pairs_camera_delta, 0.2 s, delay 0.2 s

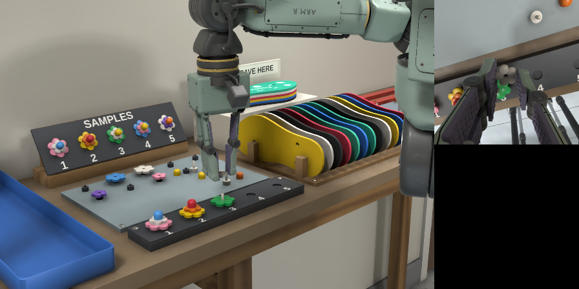R 6 32 907, 3 95 30, 92 -14 36, 22. Base. Camera 357, -3 -96 -29

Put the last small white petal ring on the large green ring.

position x=-2 y=+10 z=-23 rotation rx=-0.4 ry=+0.3 rz=+0.2 grip=-6 | base forward=+0 left=+0 turn_left=+0.0
